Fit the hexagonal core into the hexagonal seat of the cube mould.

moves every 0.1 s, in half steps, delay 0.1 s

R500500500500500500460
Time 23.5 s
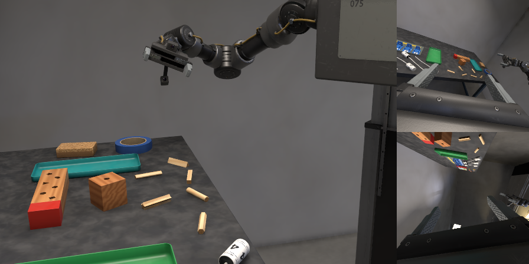C516 R477537548505511401591540509110e525549652 L589529437402515514511481598110e717533417

R503504490500500500460
R506512475500500500460
R512528447503502498460
R518544415509502495460
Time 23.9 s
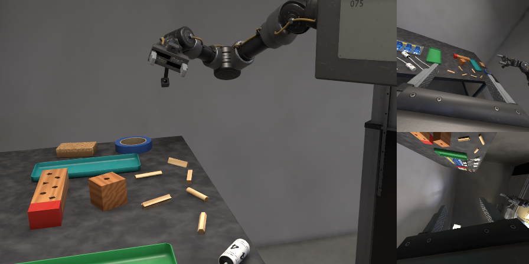C516 R478539545505511401591540509070e524550651 L589529437402515514511481598110e717533417

R525554392517504492471
R526556384521506488500
R528558379523508487500e441514424
R528556379523510487500e442528403
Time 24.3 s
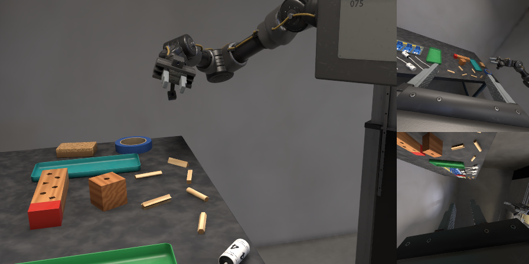C516 R483550523503522403594533511034e516551643 L589529437402515514511481598110e717533417

R528556379525510486500e447538387
R528556379525510486500
R528556379524510489500
R528558379526510488500
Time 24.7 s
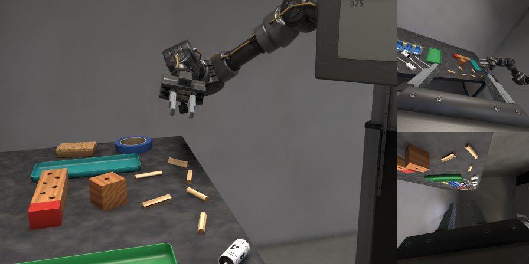C516 R489563495499540408597521508034e503560614 L589529437402515514511481598110e717533417

R527558382525512486500
R526560384526514485500
R527568385529514485500
R527572388532516485500
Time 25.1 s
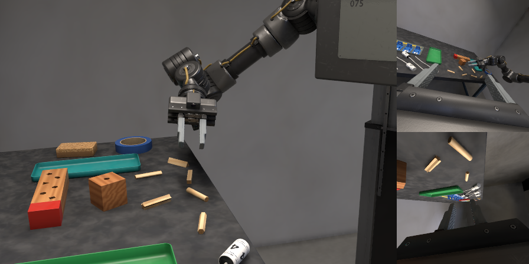C516 R493574474497553416599511504034e500563592 L589529437402515514511481598110e717533417

R524578400529516485500e520504366
R519578420527516486500e527504388
R511568446520512490500
R505548471
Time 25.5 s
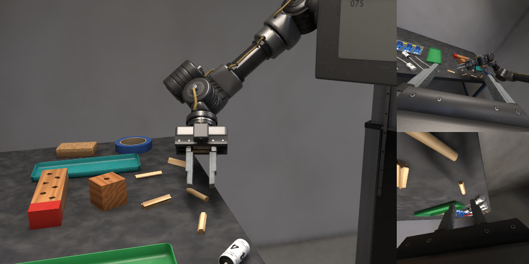C516 R498589456496569428600501495034e503564565 L589529437402515514511481597110e717533417

R501530489503504500500
hold
hold
hold
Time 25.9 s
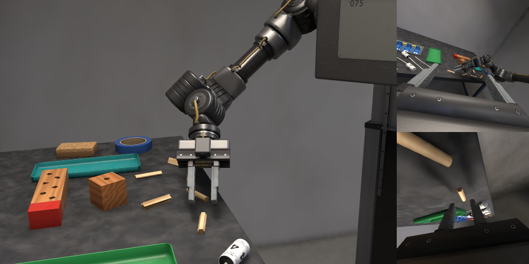C516 R498594453494571430600500492034e506565561 L589529437402515514511481597110e717533417

R502502499
R499510496
R500518490
R499530486
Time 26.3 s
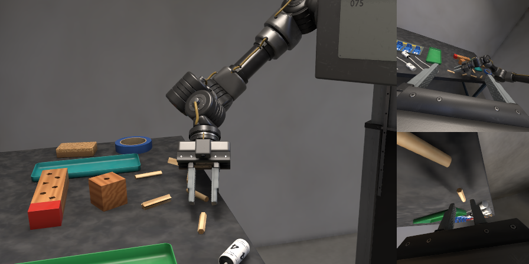C516 R498596452494571430600500492034e506566560 L589529437402515514511481598110e717533417

R499536486
R498530491
R500518497
R500508500
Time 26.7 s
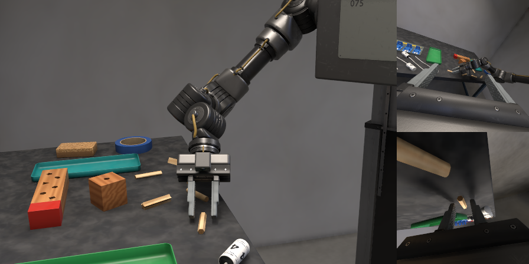C516 R497602450494571430600500492034e508567560 L589529437402515514511481597110e717533417

hold
R500500500
R500500500500500500466
hold
hold
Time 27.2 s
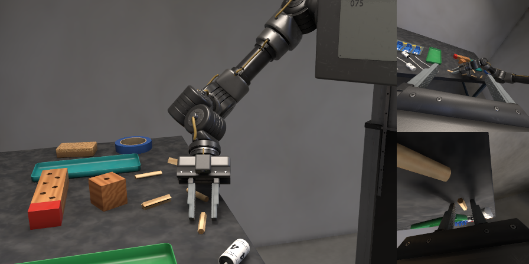C516 R498602450494571430600500492028e508568560 L589529437402515514511481597110e717533417

hold
hold
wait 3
R497484502
R492464506500502497500
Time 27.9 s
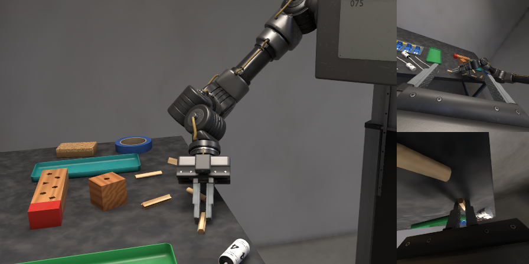C516 R498602450494571430600500492012e508568560 L589529437402515514511481597110e717533417

R482438516499512488500
R475426527496526478500
R476432534493542465500e491496512
R478450537490554455500
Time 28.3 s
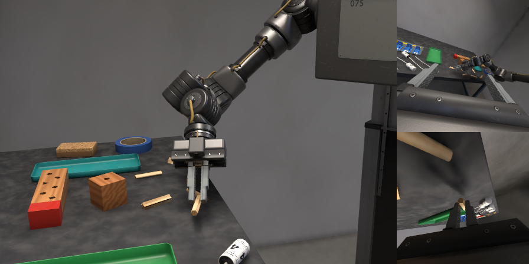C516 R494590454493570429597490480012e505564561 L589529437402514514511481597110e717533417

R481466538488558449500
R477472536488560449500
R474474535489560447500e488494524
R469474532489560447500e471476531
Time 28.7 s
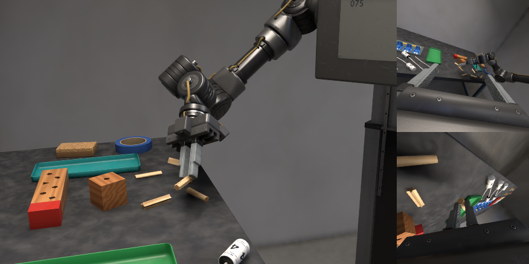C516 R490583460488567427577460450012e506566564 L589529437402515514511481597110e717533417

R467478529491558449500e462462532
R464480525491558449500e462458527
R462480522491560449500e469460516
R459482519493562449500e472460509
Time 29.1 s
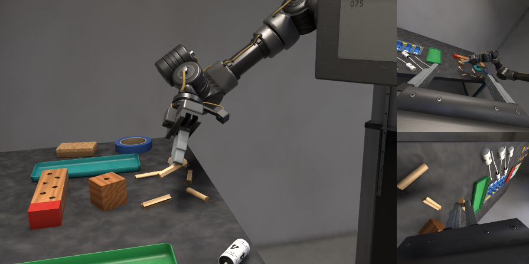C516 R484578466482568428531435431012e499560570 L589529437402515514511481597110e717533417

R457484516492562451500e471452508
R454486516492562453500e474456502
R454488513492564453500e477460500
R456490512490564455500e479460496
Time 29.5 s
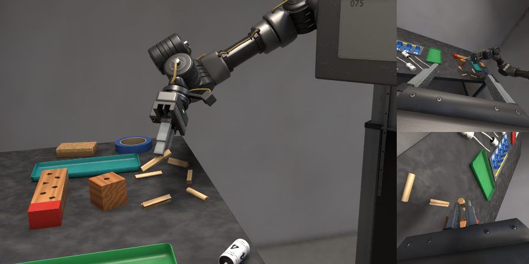C516 R473575470475571434470430436012e492549572 L589529437402515514511481597110e717533417

R456490509487566457500e484466495
R456490509485566458500e491478492
R458492508482568461500e493478491
R461492508481568462500e495486491
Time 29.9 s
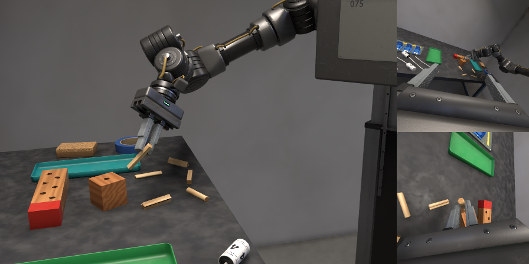C516 R466573472469573440430439462012e490545571 L589529437402515514511481597110e717533417

R463494508477568464500
R465494507476568466500
R465496507475568468500
R468498507474566470500
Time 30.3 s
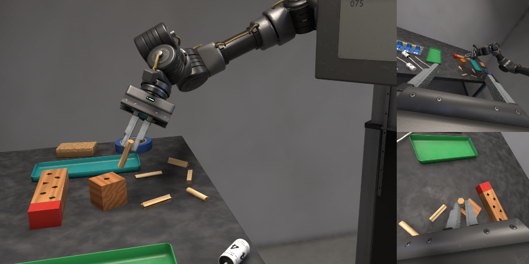C516 R457572474459574446409461516012e491544567 L589529437402515514511481597110e717533417

R471500508471568472500
R471500508469568473500
R469502509470560478500
R470510511474550482500
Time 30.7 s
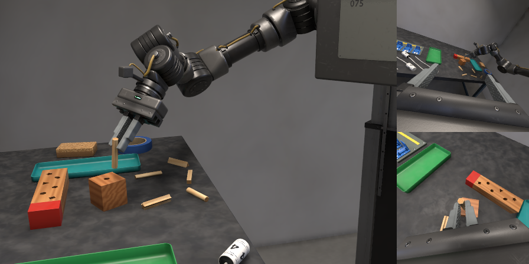C516 R451572475451572452420484557012e493547565 L589529437402515514511481597110e717533417

R476518511483532488500
R482520509492514496500
R489514506
hold
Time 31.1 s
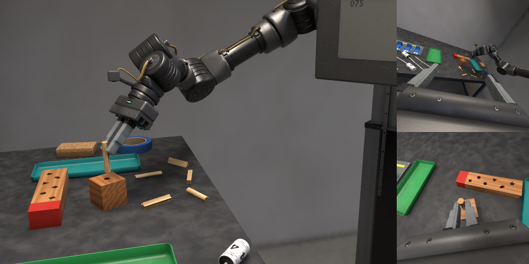C516 R446575477446571455436499577012e494551567 L589529437402515514511481597110e717533417

hold
hold
hold
hold
R500504500
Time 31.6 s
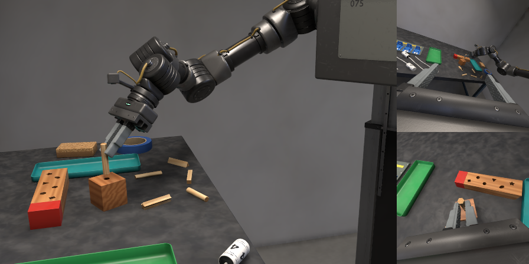C516 R446575477445571455436499576012e494551567 L589529437402515514511481597110e717533417

R500508500
R501512502
R501510502
R500508500
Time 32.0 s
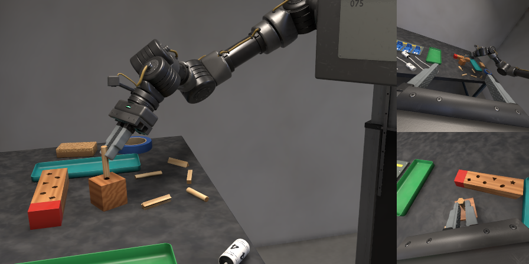C516 R446577477446571455436499576012e495552568 L589529437402515514511481597110e717533417

R500508500
R500508500
R500508500
R500512500499500498500
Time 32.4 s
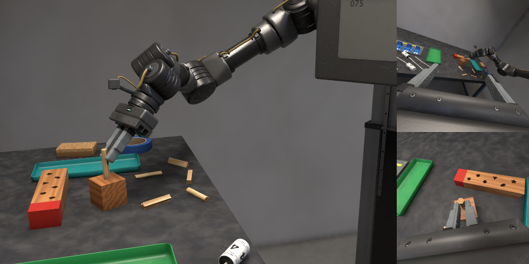C516 R446578477445570455436499577012e495553568 L589529437402515514511481597110e717533417

R500514500
R500512500
R501512502
R500512503
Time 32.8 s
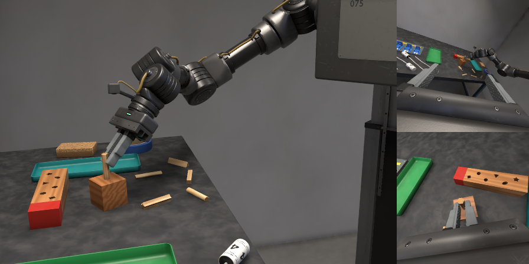C516 R446581477446571455436500576012e495554569 L589529437402515514511481597110e717533417

R498510501
R500510500
R500512500
R500512500
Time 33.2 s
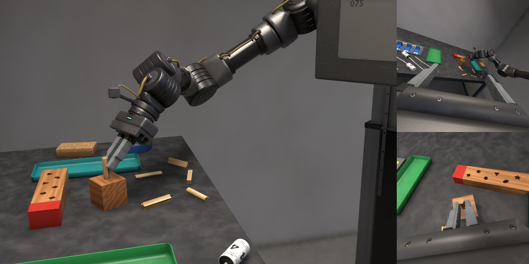C516 R446584477446571455436500577012e496555570 L589529437402515514511481597110e717533417

R500510500
hold
hold
hold
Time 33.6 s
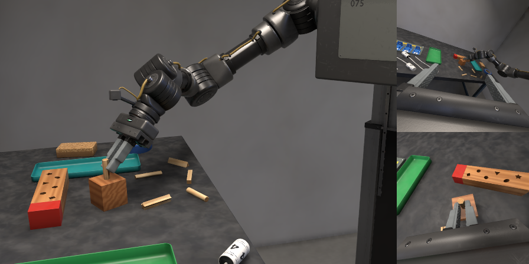C516 R446584477445570454436500577012e496555571 L589529437402514514511481598110e717533417

R499502498500500500500
hold
hold
hold
R500500500
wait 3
R500500500500500500514
hold
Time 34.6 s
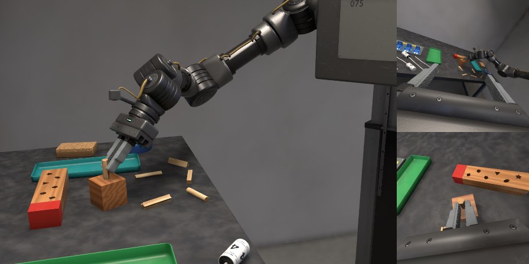C516 R446584477445570454436500577012e496555571 L589529437402515514511481597110e717533417

hold
hold
R500500500500500500524
R505492504498500501500
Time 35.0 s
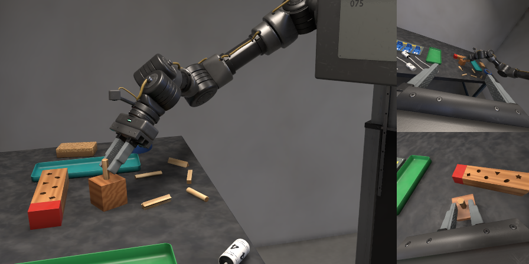C516 R446584477445570454436500577041e496555571 L589529437402515514511481597110e717533417

R512482509496500505500
R521462517491500512500
R527442525487500515500
R532430528484500518500
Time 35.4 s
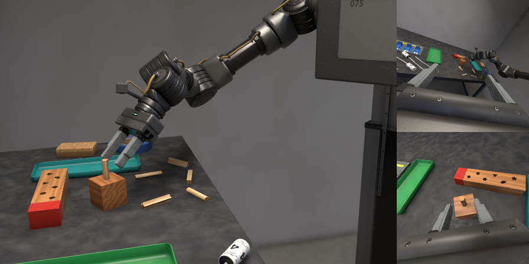C516 R449577480441564451436499577050e496557576 L589529437402515514511481597110e717533417

R532430528485500519500
R527446522488500514500
R517462515490500510500
R508480507
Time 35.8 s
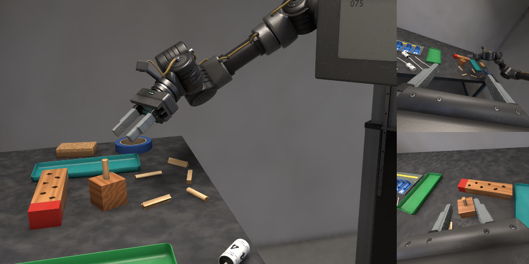C516 R455567485435553446436499577050e496558583 L589529437402514514511481597110e717533417

hold
hold
hold
hold
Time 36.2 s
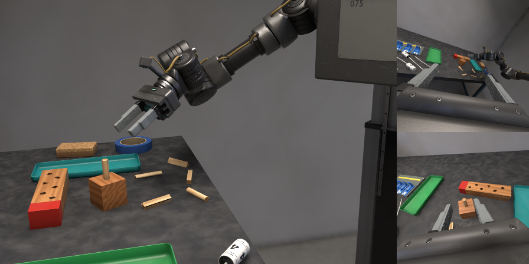C516 R455565485434552445436500577050e496558584 L589529437402515514511481597110e717533417

hold
hold
hold
hold
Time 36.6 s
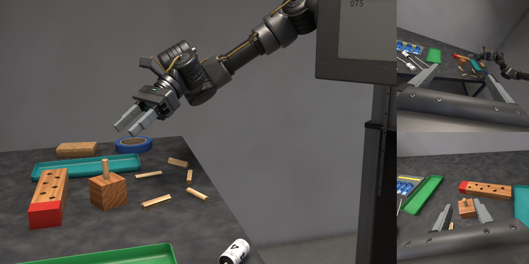C516 R455565485434552445436500577050e496558584 L589529437402515514511481597110e717533417

hold
hold
hold
hold
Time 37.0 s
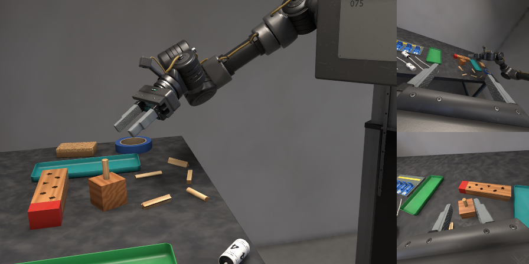C516 R455565485434552445436500577050e496558584 L589529437402515514511481597110e717533417

done
